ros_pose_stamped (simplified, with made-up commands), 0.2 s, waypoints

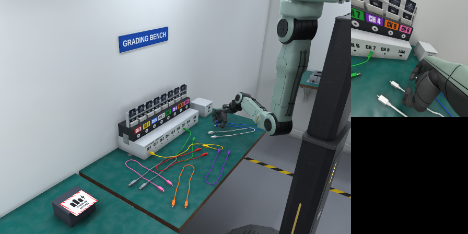R 500 -191 46, 12 19 -97, 89 -46 2, 12, tips 22 34 129, 24 78 131, 8 53 90, -13 48 79. Base. Camera -300 1133 860, 58 -68 -45, -75 -66 2
pose: {position: {x: 0.5001, y: -0.1906, z: 0.0461}, orientation: {x: -0.849, y: -0.516, z: -0.102, w: 0.051}}
gripper: {position: 0.0119}
thumb: {thumb_x: 0.0218, thumb_y: 0.0345, thumb_z: 0.1290}
index: {index_x: 0.0236, index_y: 0.0782, index_z: 0.1308}
middle: {middle_x: 0.0082, middle_y: 0.0527, middle_z: 0.0897}
ring: {ring_x: -0.0134, ring_y: 0.0484, ring_z: 0.0792}
base: {forward: 0.0000, left: 0.0000, turn_left: 0.000}

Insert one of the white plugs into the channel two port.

pose: {position: {x: 0.5079, y: -0.1770, z: 0.0350}, orientation: {x: -0.850, y: -0.513, z: -0.102, w: 0.057}}
gripper: {position: 0.0118}
thumb: {thumb_x: 0.0213, thumb_y: 0.0346, thumb_z: 0.1289}
index: {index_x: 0.0236, index_y: 0.0783, index_z: 0.1309}
middle: {middle_x: 0.0082, middle_y: 0.0528, middle_z: 0.0890}
ring: {ring_x: -0.0135, ring_y: 0.0493, ring_z: 0.0789}
base: {forward: 0.0001, left: 0.0000, turn_left: -0.001}
